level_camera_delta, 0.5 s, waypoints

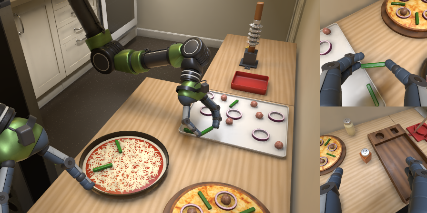R -181 412 308, 44 74 -51, -68 -10 -73, 126, tips 0 -75 146, 12 74 147, -12 74 147. L 143 564 700, 40 75 -52, -86 11 -51, 46, tips 0 33 146, 12 -27 146, -12 -34 147. Base. Camera 1439, 0 57 82, 100 0 0

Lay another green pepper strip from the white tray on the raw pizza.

R500500500 L362507455500525500485t500496499i500500500m500507499 B500500500
